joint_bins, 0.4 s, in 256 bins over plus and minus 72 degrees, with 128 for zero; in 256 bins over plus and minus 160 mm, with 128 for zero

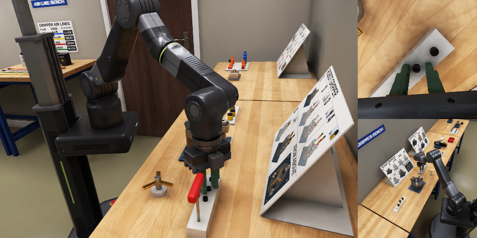R joints 44 58 59 0 63 14, 477 -490 43, 0 0 -100, 84 54 0, 26. Torso joints 482. Base. Camera 459 -1055 495, -7 91 -41, 100 4 -8

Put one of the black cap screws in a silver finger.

128 128 128 128 128 128 0 128 128 128 128
